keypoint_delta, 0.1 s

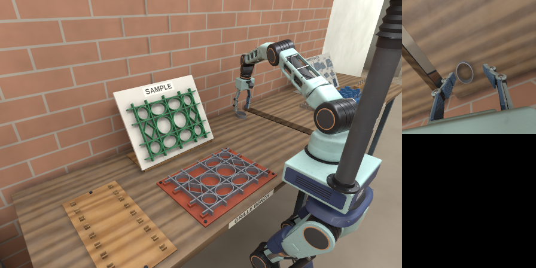R 248 574 1408, -3 100 6, -86 0 -51, 80. Base. Camera 650, 0 48 88, 100 0 0

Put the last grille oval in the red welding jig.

R508511525504499499499501508 B500500500
